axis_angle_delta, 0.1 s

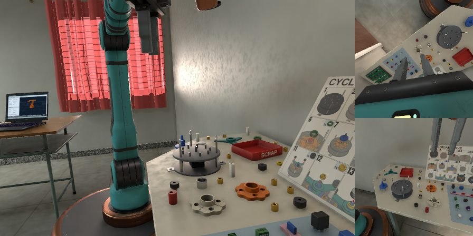R 355 -471 348, 0 0 -100, 1 100 0, 34. Camera 490 -923 282, -19 97 -17, 98 18 -6

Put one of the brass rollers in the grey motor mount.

position: 2.3 4.5 -2.5; rotation: 0.01 0.02 -1.00 4.0; gripper: 3.3
